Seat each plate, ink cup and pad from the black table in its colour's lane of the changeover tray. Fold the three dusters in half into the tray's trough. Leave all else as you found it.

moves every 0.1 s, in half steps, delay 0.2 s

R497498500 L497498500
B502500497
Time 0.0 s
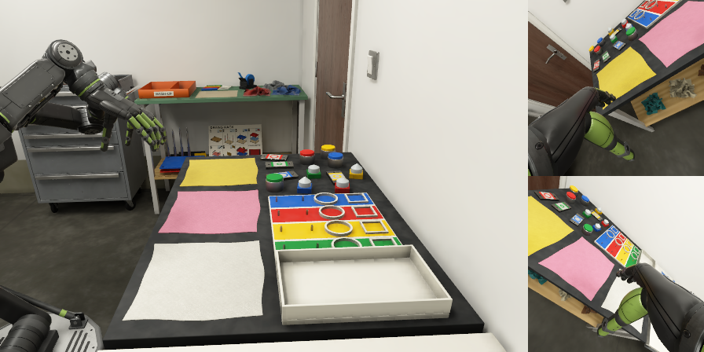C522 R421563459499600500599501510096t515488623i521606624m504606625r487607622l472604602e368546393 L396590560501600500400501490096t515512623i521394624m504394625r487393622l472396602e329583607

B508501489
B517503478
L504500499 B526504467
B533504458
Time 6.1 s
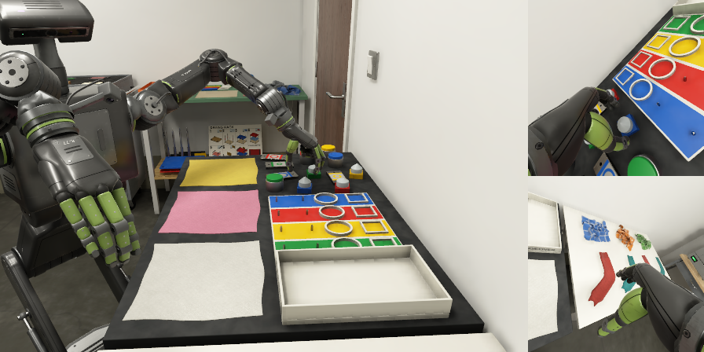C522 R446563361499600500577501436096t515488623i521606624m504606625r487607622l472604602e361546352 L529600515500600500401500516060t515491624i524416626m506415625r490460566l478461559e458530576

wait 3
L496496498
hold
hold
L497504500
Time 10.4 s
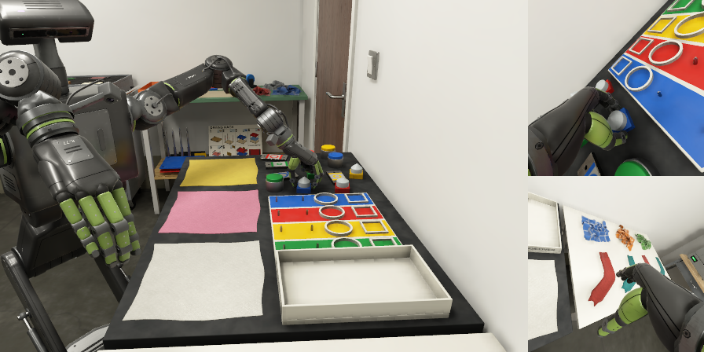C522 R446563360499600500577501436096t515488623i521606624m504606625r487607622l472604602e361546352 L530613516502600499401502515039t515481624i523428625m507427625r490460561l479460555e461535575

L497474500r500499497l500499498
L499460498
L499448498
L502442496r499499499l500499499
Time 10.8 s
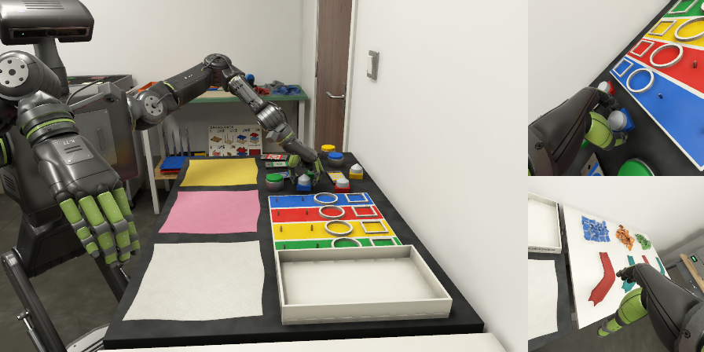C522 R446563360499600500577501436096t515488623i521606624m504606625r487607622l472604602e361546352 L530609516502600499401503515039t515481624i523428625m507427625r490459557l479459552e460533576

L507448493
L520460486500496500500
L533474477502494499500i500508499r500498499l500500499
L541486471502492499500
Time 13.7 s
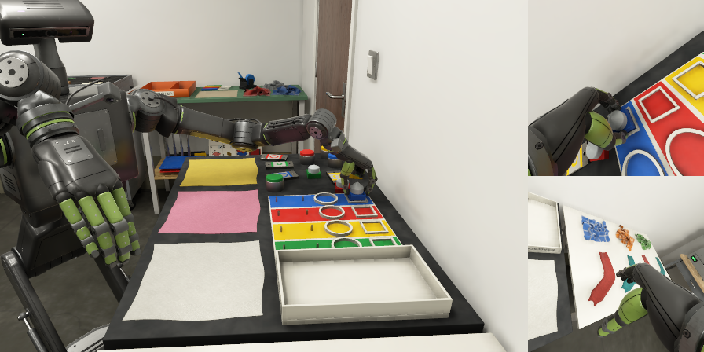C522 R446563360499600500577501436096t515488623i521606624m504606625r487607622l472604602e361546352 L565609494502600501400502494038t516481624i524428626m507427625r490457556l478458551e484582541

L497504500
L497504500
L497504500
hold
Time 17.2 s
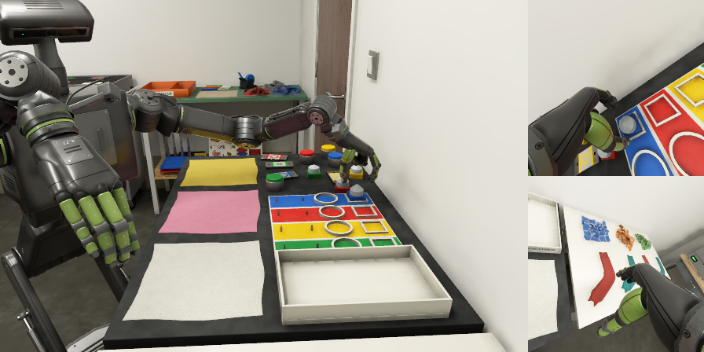C522 R446563360499600500577501436096t515488623i521606624m504606625r487607622l472604602e361546352 L565598493502600501400503494061t515491624i524415626m507415625r490460566l478461559e485578539

hold
L493496515500504500500
L489496530500508500500
L487496544499512498500
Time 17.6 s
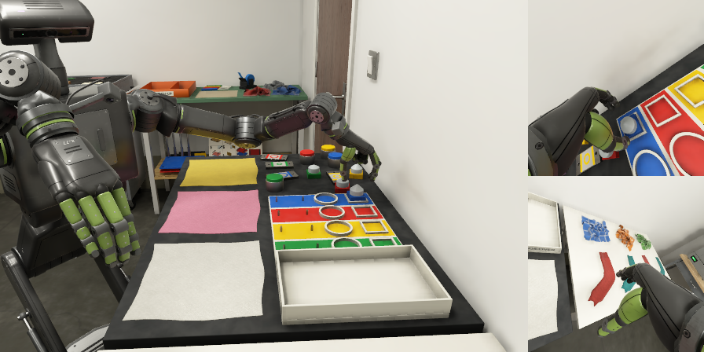C522 R446563360499600500577501436096t515488623i521606624m504606625r487607622l472604602e361546352 L565598494502600501400502495061t515491624i524415626m507415625r490460566l478461559e485578540

L485498552499516498500
L483496556500518500500
L483498559500518500500
L484504553498516501500
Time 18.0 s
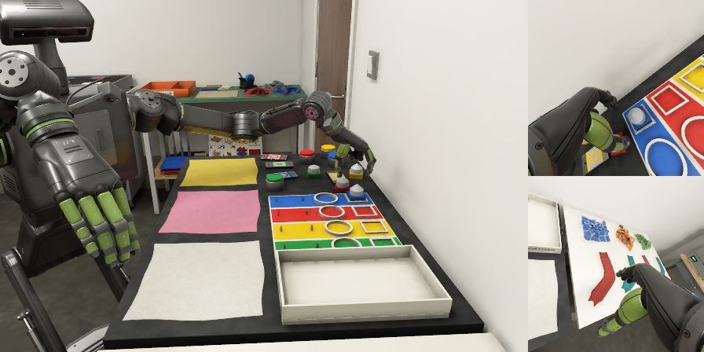C522 R446562361499600500577501436096t515488623i521606624m504606625r487607622l472604602e361546352 L563598504503600500400503505061t515491624i524415626m507415625r490460566l478461559e480575553

L486512542498514501500
L490528527500510500500
L495544513
L496550505
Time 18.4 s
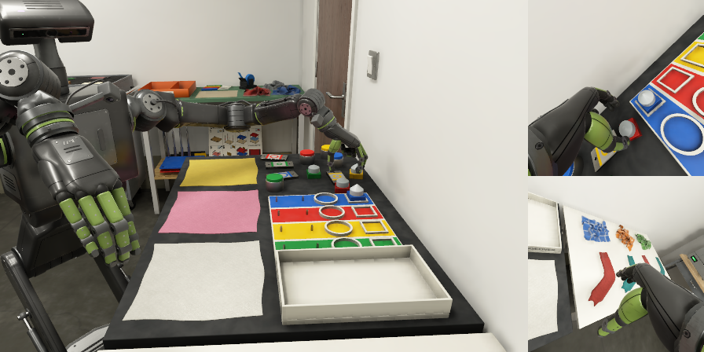C522 R446562361499600500577501436096t515488623i521606624m504606625r487607622l472604602e361546352 L560599513503600500401503515061t515491624i524415626m507415625r490460566l478461559e475571562

L497546502
L496536501
L497524500e498502501
L497512500
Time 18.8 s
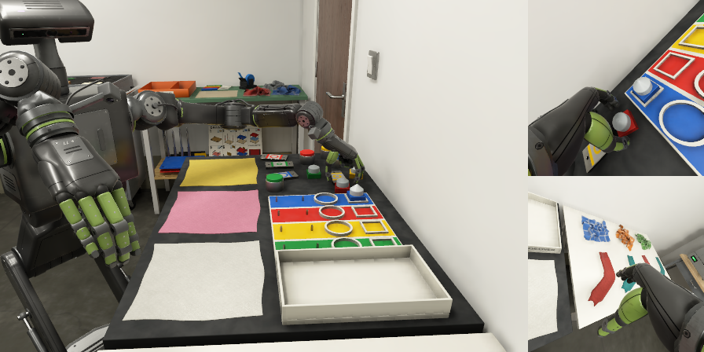C522 R446563360499600500577501436096t515488623i521606624m504606625r487607622l472604602e361546352 L559610515503600500402503517061t515491624i524415626m507415625r490460566l478461559e473571565

L498500501
hold
hold
Lt500495500i500504500m500505500
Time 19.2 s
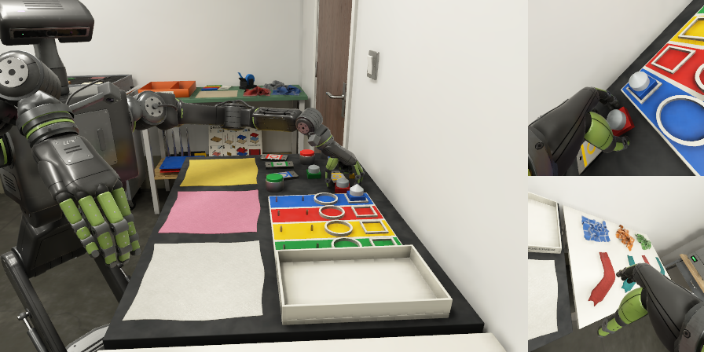C522 R446563360499600500577501436096t515488623i521606624m504606625r487607622l472604602e361546352 L559614515503600500401503517061t515491624i524415626m507415625r490460566l478461559e472571565

hold
Lt500495500i500504500m500505500
Lt500496500i500505500m500505500
Lt500496500i500505500m500505500
Lt500496500i500506500m500505500
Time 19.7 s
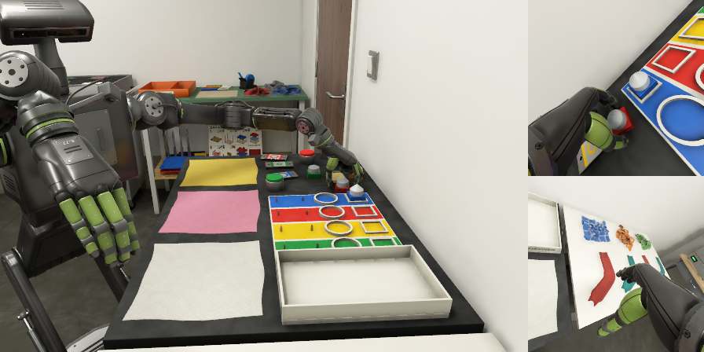C522 R446563360499600500577501436096t515488623i521606624m504606625r487607622l472604602e361546352 L559614515503600500401503517052t515487624i524419626m507420626r490460566l478461559e472571565

Lt500496500i500506500m500505500
Lt500496500i500506500m500501500
Lt499500500i500502500m500501500
Lt500495499i499503499m500503499
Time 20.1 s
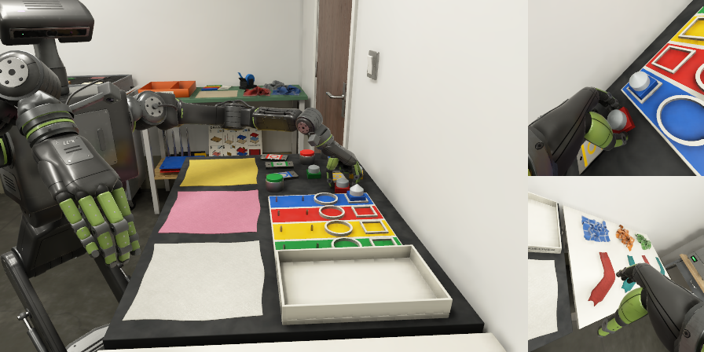C522 R446563360499600500577501436096t515488623i521606624m504606625r487607622l472604602e361546352 L559614515503600500402503517043t515483624i524425626m507425626r490460566l478461559e472571565

Lt501489498i499505498m500506498r500500497l501500498
Lt501485497i499507498m500507497
Lm499506498r500500497l501500497
Lt501485497i499508499m499507498r500500497
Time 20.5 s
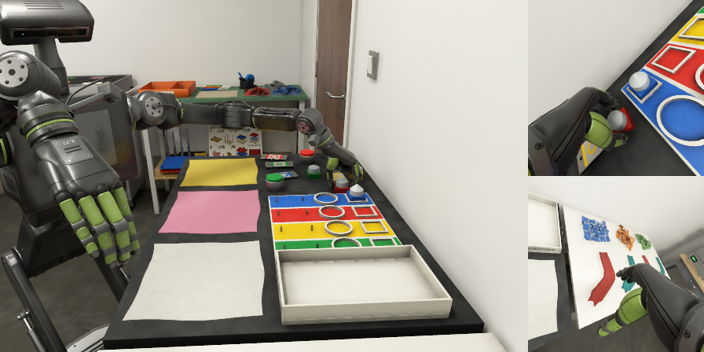C522 R446563360499600500577501436096t515488623i521606624m504606625r487607622l472604602e361546352 L559614515503600500401503517040t515482624i524427625m507427625r490460564l479461558e472571565

Lt501486498r500500497l500500498
Lm500507499r500500497l500500498
Lr500500497l500500498
L497494500
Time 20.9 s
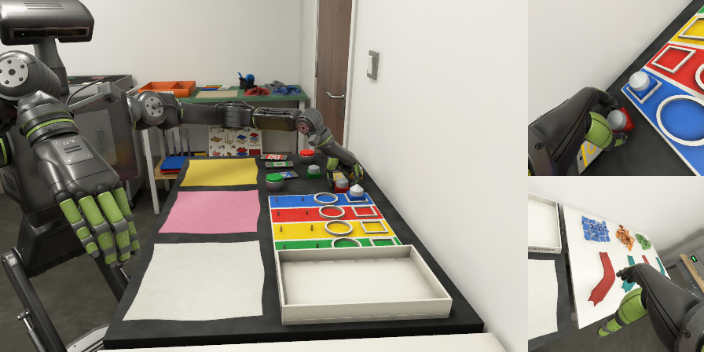C522 R446563360499600500577501436096t515488623i521606624m504606625r487607622l472604602e361546352 L559614515503600500401503517039t515481624i523427625m506427625r490460561l479460556e472571565

L497480500r500499497l500499498
L497464500
L497448500
L497440500r499499499l500499498
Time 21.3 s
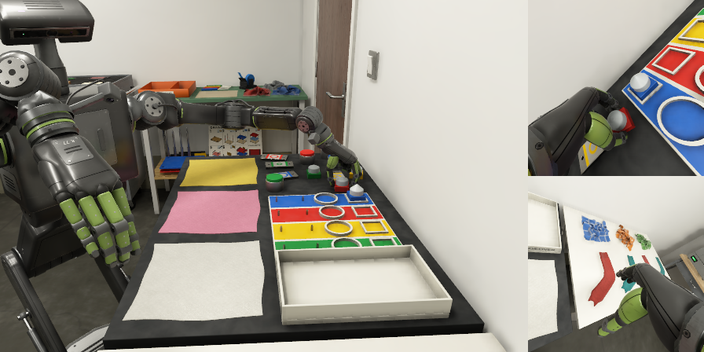C522 R446563360499600500577501436096t515488623i521606624m504606625r487607622l472604602e361546352 L559610515503600500402503517039t515481624i523428625m506428625r490459558l479460553e473571565

L498438494
L500444486
L502462469500496500500r500498499
L505478452500492500500
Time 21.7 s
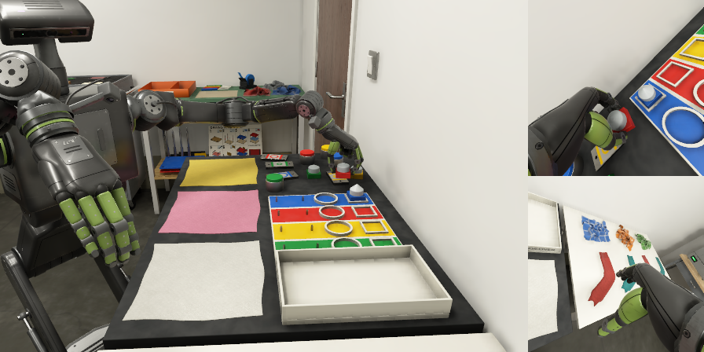C522 R446563360499600500577501436096t515488623i521606624m504606625r487607622l472604602e361546352 L559598514503600500402503517039t515481624i523428625m506428625r490459557l478459551e475570563

L508490438500490500500
L507494434500490500500
L506494432500490500500
L506494432502490499500
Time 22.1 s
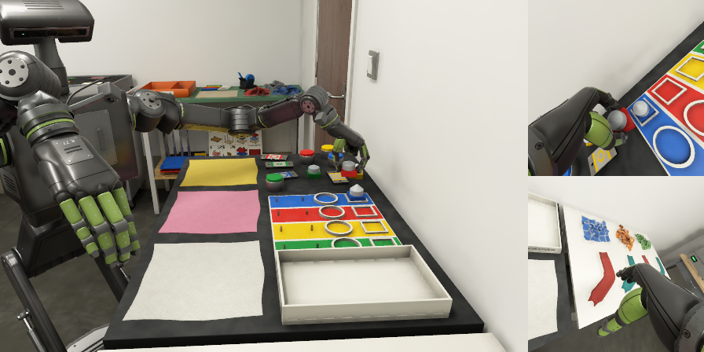C522 R446563360499600500577501436096t515488623i521606624m504606625r487607622l472604602e361546352 L561596503502600500401502511039t515481624i523428625m506428625r490457556l478459551e480574554

L506496432502492499500
L506498432500492500500
L507496434500490500500
L507498434500490500500
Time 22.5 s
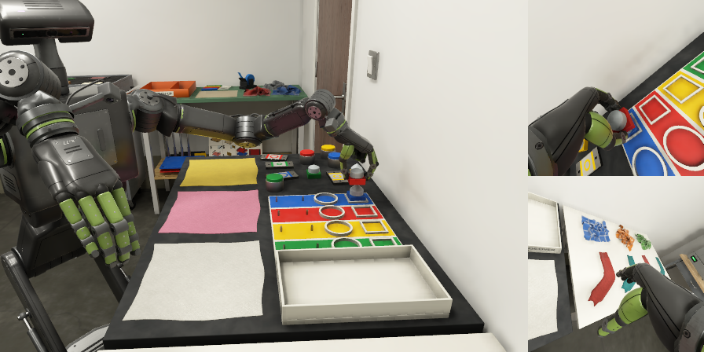C522 R446563360499600500577501436096t515488623i521606624m504606625r487607622l472604602e361546352 L564596487502600500400502504039t515481624i523428625m506428625r490457556l478459551e487578536

L505508445500492497500
L501520457500494497500
L501534477
L499542491
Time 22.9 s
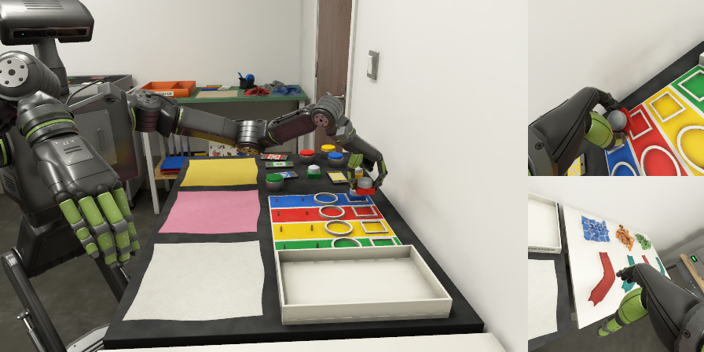C522 R446563360499600500577501436096t515488623i521606624m504606625r487607622l472604602e361546352 L566598475502600501400502497039t515481624i523428625m506428625r490457556l478459551e489579524

L497538500500500500500
L497526500
L497512500
hold
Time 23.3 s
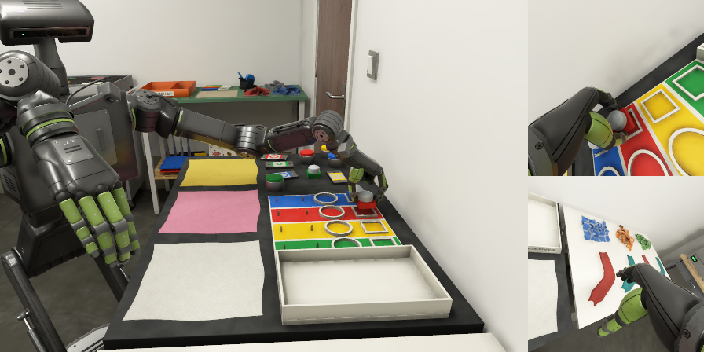C522 R446563361499600500577501436096t515488623i521606624m504606625r487607622l472604602e361546352 L566606473502600501400502497039t515481624i523428625m506428625r490457556l478459551e488582524

Lt500485497i500507499
hold
hold
L498500501
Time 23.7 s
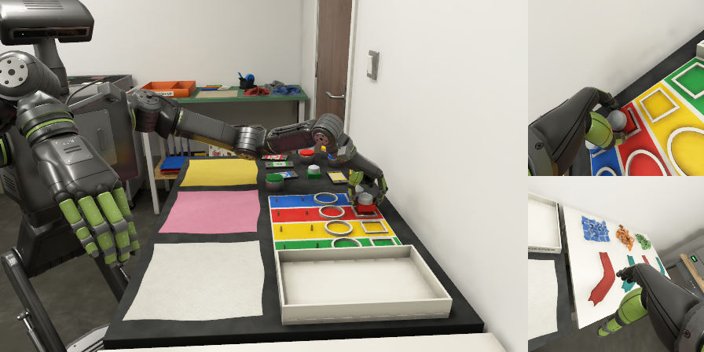C522 R446563360499600500577501436096t515488623i521606624m504606625r487607622l472604602e361546352 L566607473502600501400502497039t515481624i524428625m506427625r490457556l478459551e488582524

L497502502
L497504502
L497504500
L497504500
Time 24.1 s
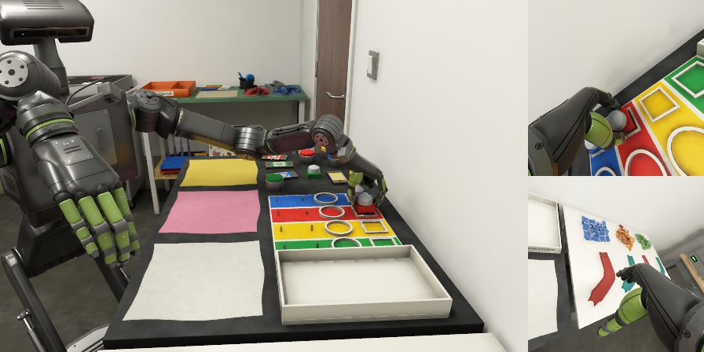C522 R446563360499600500577501436096t515488623i521606624m504606625r487607622l472604602e361546352 L566608473502600501400502497039t515481624i524428625m506427625r490457556l478459551e488583524

L497504500
L497504500
L496504501
L497504502
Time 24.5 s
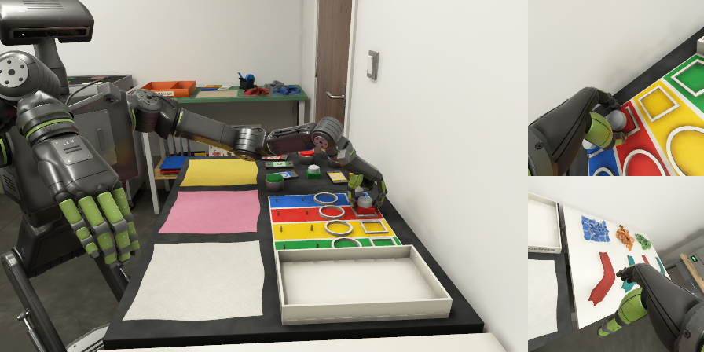C522 R446563360499600500577501436096t515488623i521606624m504606625r487607622l472604602e361546352 L566609473502600501400502497039t515481624i524428625m506427625r490457556l478459551e487583524

L498502501
L498502501
L497504500
L497496500
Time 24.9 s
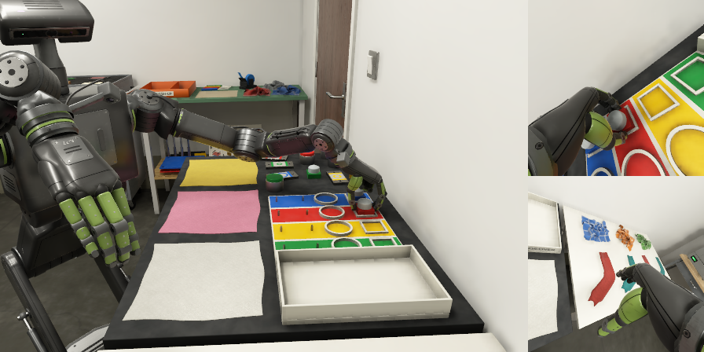C522 R446563360499600500577501436096t515488623i521606624m504606625r487607622l472604602e361546352 L566611473502600501400502497039t514481624i524428625m506427625r490457556l478459551e487584524

Lt502486497
hold
hold
hold
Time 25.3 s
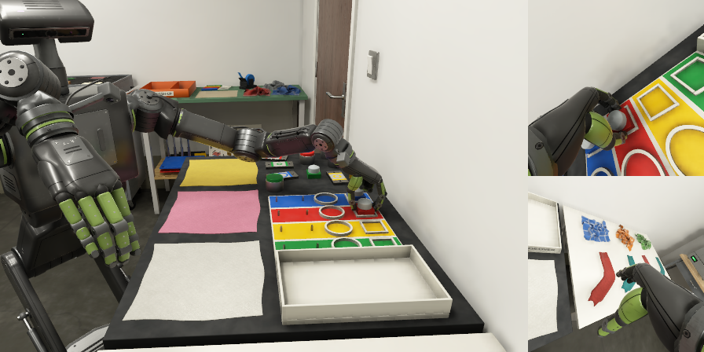C522 R446563360499600500577501436096t515488623i521606624m504606625r487607622l472604602e361546352 L566611473502600501400502497039t515481624i524428625m506427625r490457556l478459551e487584524

hold
L498498501t501488498i499506499m500506498
Lt500495499i500502499m500502499
Lt500501500i500499500m500499500
Lt500503500i500497500m500497500
Lt500504500i500495500m500495500
Lt500506500i500492500m500492500r500501504l500500502
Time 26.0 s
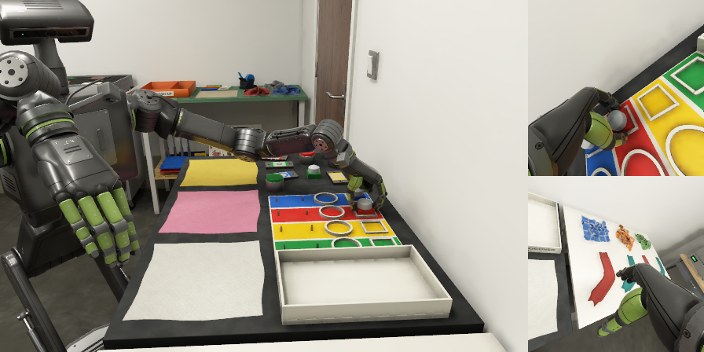C522 R446563360499600500577501436096t515488623i521606624m504606625r487607622l472604602e361546352 L566611473502600501400502497042t515483624i524426625m506426625r490457556l478459551e487584524

Lt500504500i500494500m500494500l500501503
L497496500t500501500i500497500m500497500r500502507l501502506
Lr500500504
Lm500501500r500499503l500500503
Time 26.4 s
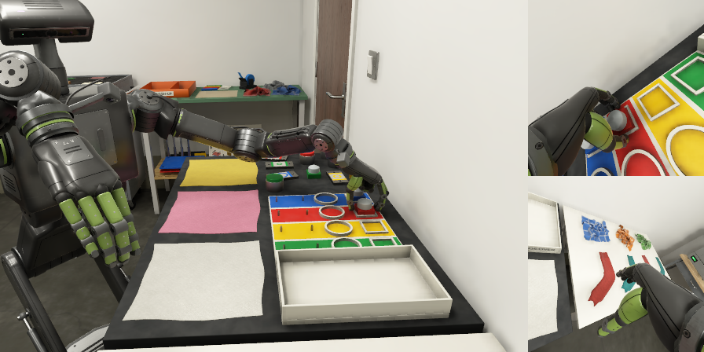C522 R446563360499600500577501436096t515488623i521606624m504606625r487607622l472604602e361546352 L566611474502600501400502497054t515488624i524419625m507419625r490458560l478460554e487584524

Lr500500502l500500502
Ll500500502
hold
L497490500r500501501
L497478500r500501501l501500501
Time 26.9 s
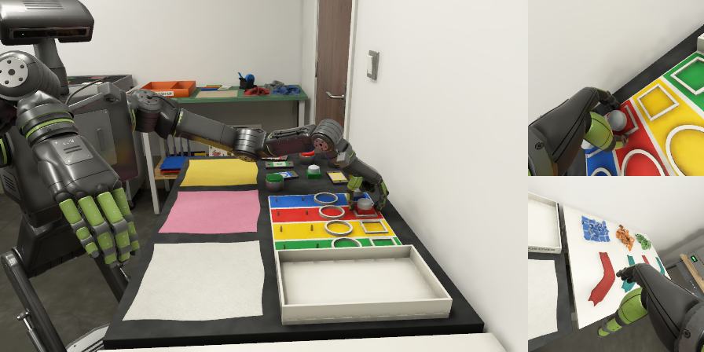C522 R446563360499600500577501436096t515488623i521606624m504606625r487607622l472604602e361546352 L566611473502600501400502497053t515487624i524419625m507420625r490459564l478461559e487584524

L497466500
L497460502r500500501
L498456501r500500501
L498454501
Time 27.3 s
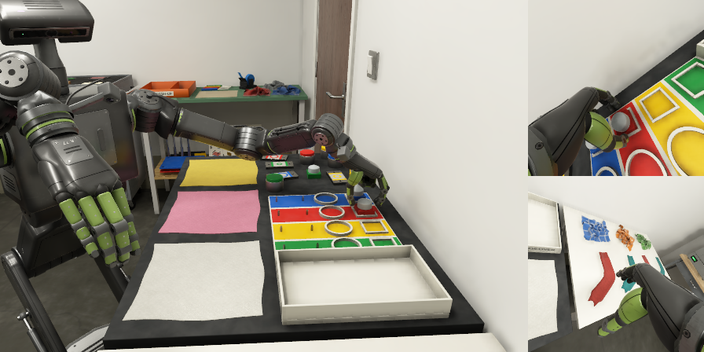C522 R446563360499600500577501436096t515488623i521606624m504606625r487607622l472604602e361546352 L566605473502600501400502497053t515487624i524419625m507420625r490460565l479461559e488582524

L497462500
L497474500
L497484500
hold
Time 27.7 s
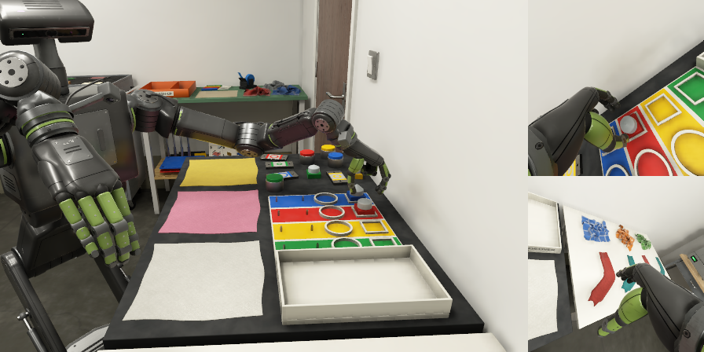C522 R446563360499600500577501436096t515488623i521606624m504606625r487607622l472604602e361546352 L566597473502600501400502497053t515487624i524419625m507420625r490460566l479461560e489579522

hold
L502498516500496500500t500498500i500502500m500501500
L504498534500490500500t500495500i499502500m500502500
L507498551500484500500t500499500i499500500m500501500
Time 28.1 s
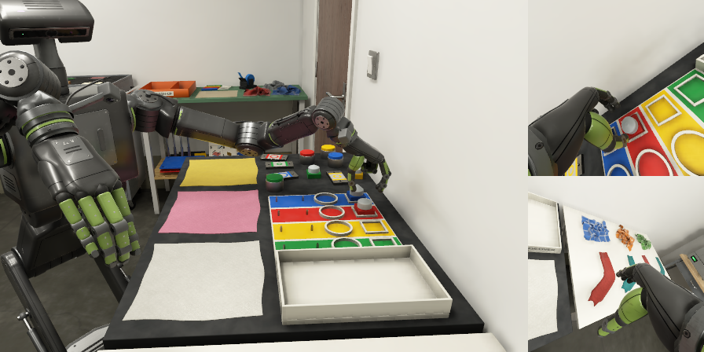C522 R446563360499600500577501436096t515488623i521606624m504606625r487607622l472604602e361546352 L566597475502600501400502496052t515487624i524419625m507420625r490460566l479461560e489579523

L507498561500480497500i500501500
L508496566500478497500
L510496569500478497500
L511496571502478499500
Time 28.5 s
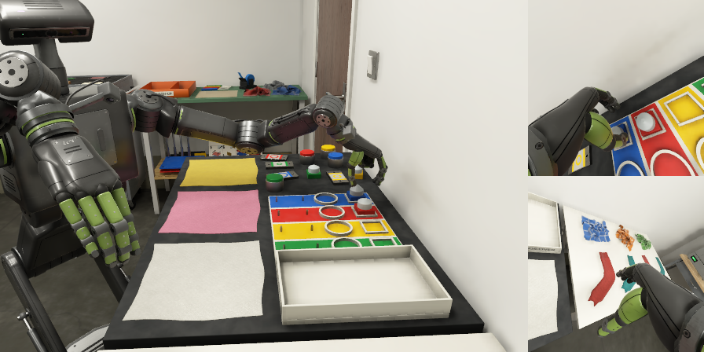C522 R446563360499600500577501436096t515488623i521606624m504606625r487607622l472604602e361546352 L568597485503600501401503484049t515485624i524421625m506421625r490460566l479461560e489579527

L510498569502478499500
L508498570502476499500
L508496570502476499500
L511496571500478497500
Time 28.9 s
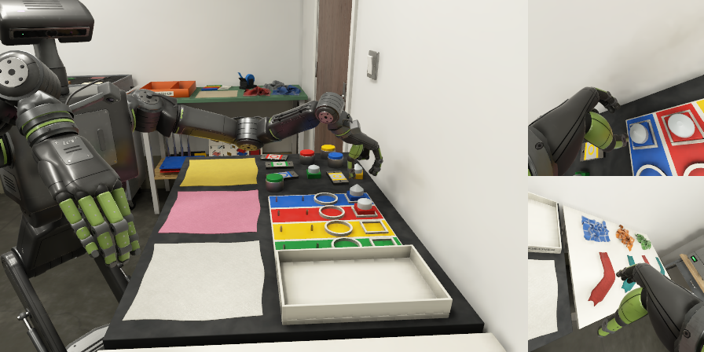C522 R446563360499600500577501436096t515488623i521606624m504606625r487607622l472604602e361546352 L571597503503600502406504465049t515485624i524421625m506421625r490460566l479461560e487578535

L511496571500478497500e496488525
L508496570502478499500e498486521
L508496570502476499500e497488517
L509496567500476497500
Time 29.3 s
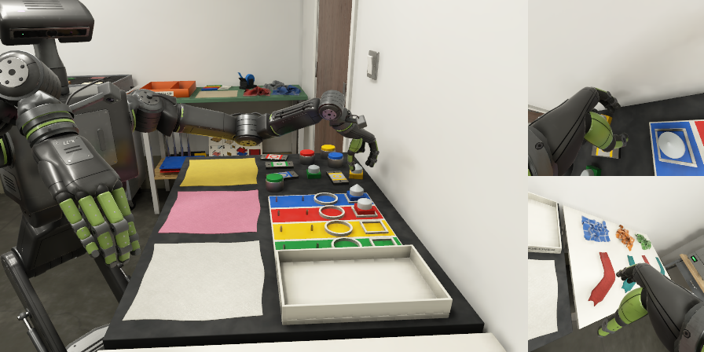C522 R446563361499600500577501436096t515488623i521606624m504606625r487607622l472604602e361546352 L573597518504600503414505450049t515485624i524421625m506421625r490460566l479461560e486575540

L510496569500478497500
L510496569502478499500
L508500566502478499500
L505514553500482497500
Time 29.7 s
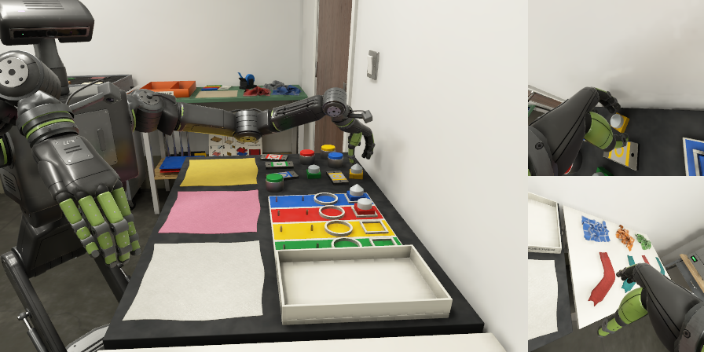C522 R446563361499600500577501436096t515488623i521606624m504606625r487607622l472604602e361546352 L575597534504600504424506436049t515485624i524421625m506421625r490460566l479461560e486573543

L504528537500488497500
L501542519
L497548507500498500500
L497542500
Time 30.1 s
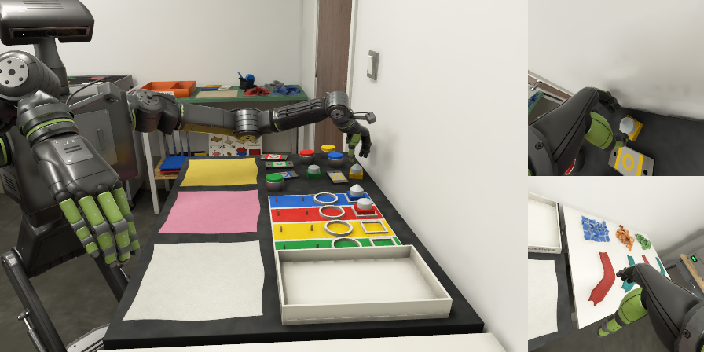C522 R446563361499600500577501436096t515488623i521606624m504606625r487607622l472604602e361546352 L577602542505600505430507429049t515485624i524421625m506421625r490460566l479461560e485574544

L496530498
L496514498
hold
hold
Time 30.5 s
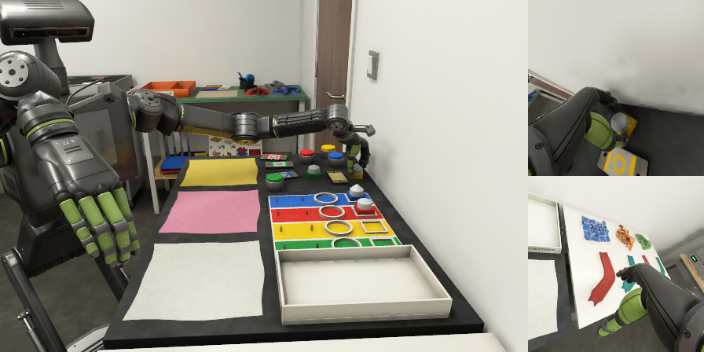C522 R446563360499600500577501436096t515488623i521606624m504606625r487607622l472604602e361546352 L577611542505600505430507428049t515485624i524421625m506421625r490460566l479461560e484577545

Lt500495500i500505500m500505500
hold
Li500505500m500505500
Lt500496500i500505500m500505500
Li500505500m500505500
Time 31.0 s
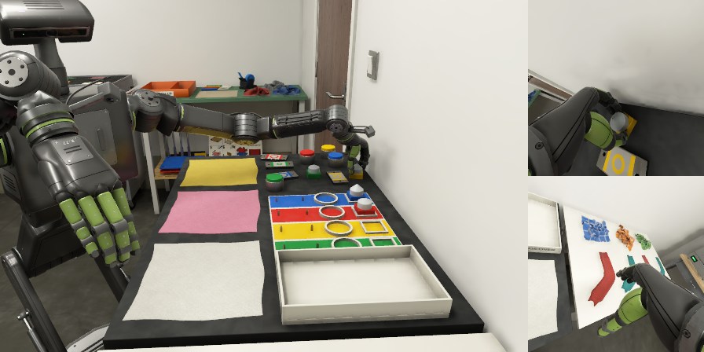C522 R446563360499600500577501436096t515488623i521606624m504606625r487607622l472604602e361546352 L577611542505600505430507428041t515482624i524425625m506425625r490460566l479461560e484577545

Lt500496500i500505500m500505500
Lt500502500i500505500m500505500
Lt500499500i500501500m500501500
Lt500493499i499502499m500503499r500500499l500500499
Lt501487498i499505499m500505498r500500497l500500497
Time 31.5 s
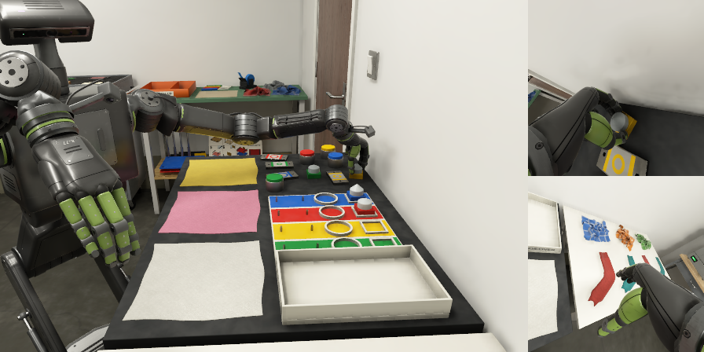C522 R446563360499600500577501436096t515488623i521606624m504606625r487607622l472604602e361546352 L577611542505600505430507428035t515481624i524432626m506431626r490460566l479461560e484577544

Lt501484497i499507498m500507497
Lr500500497
Lt501484497i499508498m499508498r500500497l501500498
Li499507499m499507498l501499498
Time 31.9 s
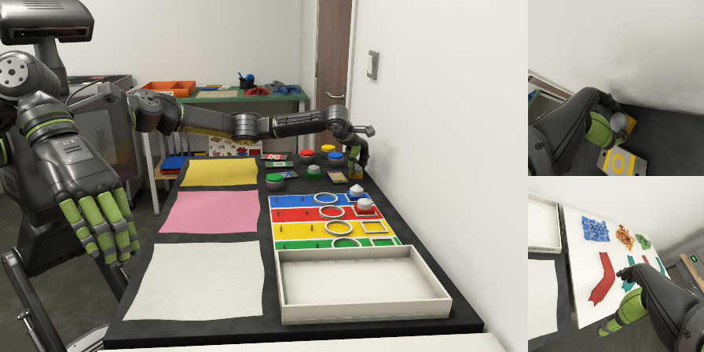C522 R446563360499600500577501436096t515488623i521606624m504606625r487607622l472604602e361546352 L577611542505600505430507428033t515480624i524433625m507432625r490460563l479461557e484577544

Lr500500497l501499498
L497494502r500500497l500500498
L497482502
L497466500t501483496i499507498m500508498r500499497l500500498
L497450500
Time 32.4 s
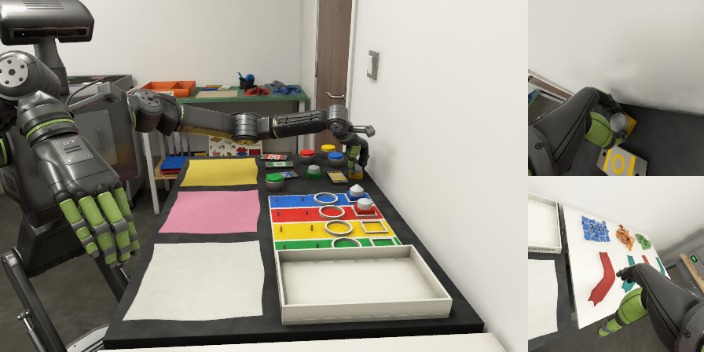C522 R446563360499600500577501436096t515488623i521606624m504606625r487607622l472604602e361546352 L577610542504600505430506428031t515479624i524434625m506432625r490460559l479460554e484577545

L496440498
L495438493r499499499l500499499
L495444486500502500500
L494460470500512500500
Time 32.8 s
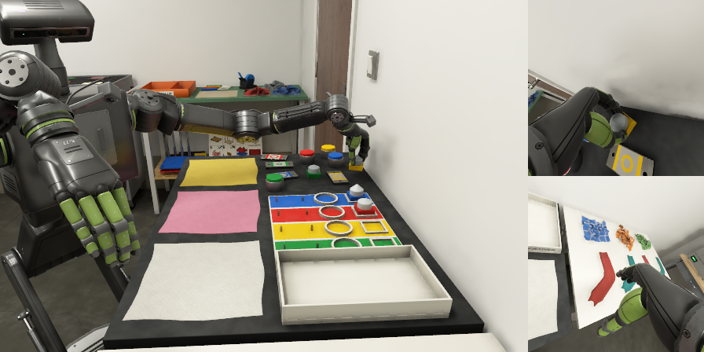C522 R446563360499600500577501436096t515488623i521606624m504606625r487607622l472604602e361546352 L576600542505600505430507428031t514479624i524434625m506433625r490459557l479460552e485573544

L491476457500520500500r500499499l500499499
L491488445500526500500
L489494439500526500500
L488498435500526500500e501506494
